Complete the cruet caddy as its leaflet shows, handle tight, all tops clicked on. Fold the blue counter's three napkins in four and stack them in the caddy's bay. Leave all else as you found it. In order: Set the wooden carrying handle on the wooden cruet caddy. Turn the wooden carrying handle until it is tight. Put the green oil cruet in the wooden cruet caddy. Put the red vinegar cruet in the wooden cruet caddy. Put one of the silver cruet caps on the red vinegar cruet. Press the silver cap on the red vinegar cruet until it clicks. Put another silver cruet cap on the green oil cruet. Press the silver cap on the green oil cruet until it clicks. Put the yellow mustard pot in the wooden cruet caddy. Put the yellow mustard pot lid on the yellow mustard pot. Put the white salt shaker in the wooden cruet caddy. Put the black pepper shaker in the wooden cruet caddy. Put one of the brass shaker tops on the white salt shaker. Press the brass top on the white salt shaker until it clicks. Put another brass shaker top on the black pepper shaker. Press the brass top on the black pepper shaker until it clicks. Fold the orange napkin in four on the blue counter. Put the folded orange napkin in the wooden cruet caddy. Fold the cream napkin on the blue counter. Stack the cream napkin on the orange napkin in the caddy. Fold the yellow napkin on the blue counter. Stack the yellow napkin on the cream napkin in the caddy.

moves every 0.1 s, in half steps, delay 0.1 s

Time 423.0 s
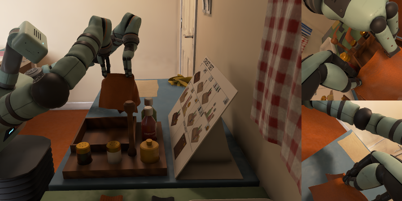C521 R453567490500600500499500600000t510538603i518537603m502545607e432552405 L475568490500600500500500600000t514468605i516456606m504459605e431559556

R508532538 L506528537
R507534535 L506530534
R506534534 L507532535
R506534534 L506534534
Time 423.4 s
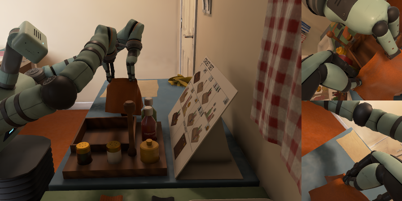C521 R455575499500600500499500600000t510538603i518537603m502545607e434556411 L477575499500600500500500600000t514468605i516456606m504459605e430564563

R505534532 L503534534
R502534533 L503532534
R500532531500500500500 L502530533
R500530531 L500530531
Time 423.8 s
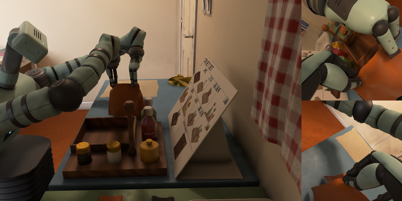C521 R456584506500600500499500600000t510538603i518537603m502545607e436561417 L479583507500600500500500600000t514468605i516456606m504459605e428570569

R499528530e505514527 L499530530
R498528528 L498528528e492516520
R498528528 L498528528
R498526528 L498526528
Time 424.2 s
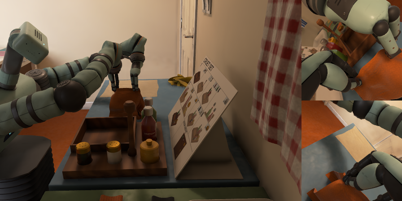C521 R456591514500600500499500600000t510538603i518537603m502545607e437563423 L479591514500600500500500600000t514468605i516456606m504459605e425573574

R498528528 L498528528
R498528528 L498528528
R498528528 L498528528
R498528528 L499528530
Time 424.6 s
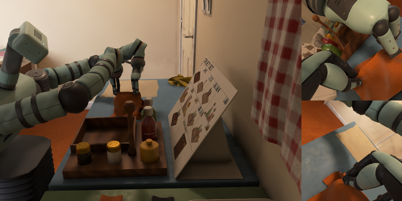C521 R456598520500600500499500600000t510538603i518537603m502545607e437567429 L479598520500600500500500600000t514468605i516456606m504459605e423577579

R498528528 L498528528
R498528528 L496528530
R496528527 L498526528
R497526525 L497526525
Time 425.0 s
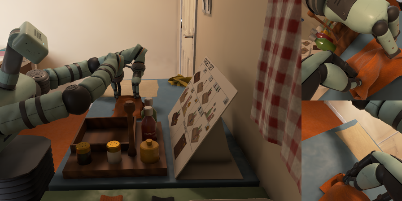C521 R456605527500600500499500600000t510538603i518537603m502545607e436571435 L479605527500600500500500600000t514468605i516456606m504459605e420581583

R497526523 L497524523
R499524518 L497522520
R497518514 L499518516
R496512510 L499514510
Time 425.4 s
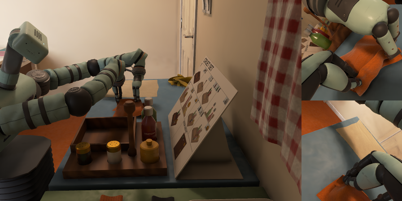C521 R456611532500600500499500600000t510538603i518537603m502545607e436575440 L479610532500600500500500600000t514468605i516456606m504459605e418584586

R499504504
R497500500 L497498500
hold
hold
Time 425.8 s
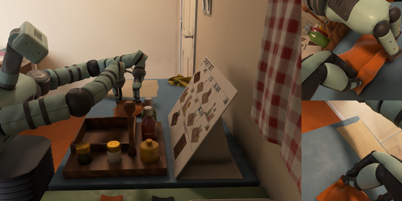C521 R456612533500600500499500600000t510538603i518537603m502545607e435575441 L479611533500600500500500600000t514468605i516456606m504459605e417584586

hold
hold
R499496496
L499498496
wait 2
R497496497
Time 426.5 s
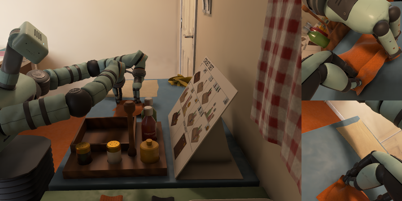C521 R456612533500600500499500600000t510538603i518537603m502545607e436575441 L479612533500600500500500600000t514468605i516456606m504459605e418584586

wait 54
Rt504516493i499493497m502491495 Lt501481492i500514494m500505497
Rt503506497i500502500m501498497 Lt500490496i501505498m500498499
Rt503491500i501514502m501508498 Lt499504499i501493500m499488500
Rt503483501i501519502m501512498 Lt498511500i501486500m500484500
Rt504481502i501518502m501511499 Lt498513500i500486499m500485500
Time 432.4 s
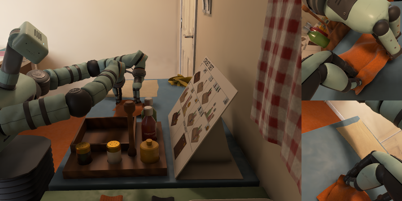C521 R456612533500600500499500600000t510536603i517542604m503549605e436575440 L479612533500600500500500600003t514468604i517454606m504453605e418584586

Rt502487501m500507500 Lt499510501m500492501
Rt500495500 Lt500504500i500497499m500498500
Rt500499500 Li500500501
Li500501501m500501500
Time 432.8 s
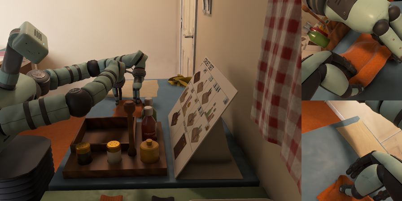C521 R456612533500600500499500600024t513521604i518557606m503558605e436575440 L479612533500600500500500600025t513479604i517442605m504442605e418584586

hold
hold
R497486494500502500500 L497484500
R497472494500504500500 L497472503
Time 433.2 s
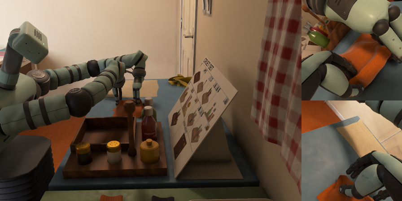C521 R456611532500600500500500600025t513521604i518557606m503558605e436575440 L479611533500600500500500600024t513479604i517443606m504442605e418584586

R498458490500508500500 L494460509
R497452486500514500500 L489452517
R497466483501520499500 L479458530
R498484482501524499500e501474479 L472468543
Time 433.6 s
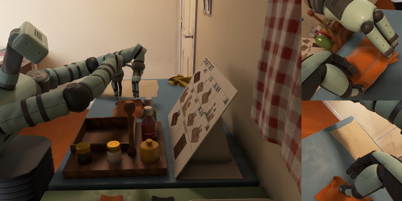C521 R456603530500600500510500599025t513521604i518557606m503558605e436569437 L477602537500600500500500600024t513479604i517443606m504443605e415579588

R500494480500526500500 L468478550
R500494480500526500500 L465482550
R500496480500526500500 L469484543
R500496480500526500500 L475486534
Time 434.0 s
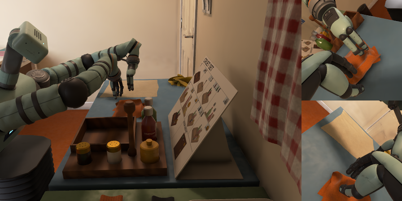C521 R457602526500600500530500595025t513521604i518557606m503558605e435563432 L470599548500600500500500600024t513479604i517443606m504443605e407577594

R500498480500528500500 L481488526e489504509
R500496480500528500500 L486492517e500516503
R500496480499526501500 Le504516499
R501496482500526500500 L497496500
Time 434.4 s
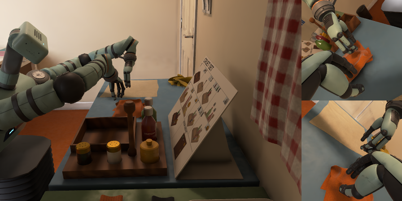C521 R457602522500600500550500587025t513521604i518557606m503558605e434557428 L467597552500600500500500600024t513479604i517443606m504443605e405578596

R498496482500526500500 L499496499500500500500
R497498480500526500500
R500496480499528499500
R501496482499528499500
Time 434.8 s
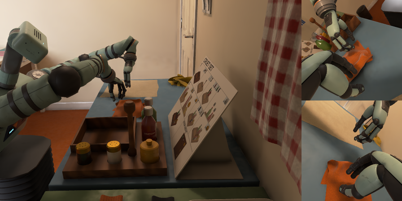C521 R458602518500600500567500575025t513521604i518557606m503558605e432551427 L467597553500600500500500600024t513479604i517443606m504443605e405578596

R498496482500526500500
R498496482500526500500
R500496480500526500500
R500496480500528500500
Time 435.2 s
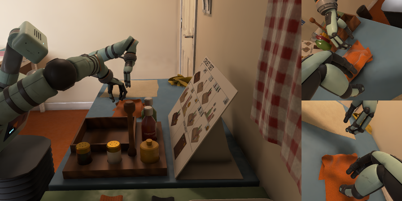C521 R458602515500600500580500559025t513521604i518557606m503558605e429547427 L467597553500600500500500600024t513479604i517443606m504443605e405578596

R498498482500528500500
R498498482500526500500
R500496480499526499500
R498496482499526499500e486482514
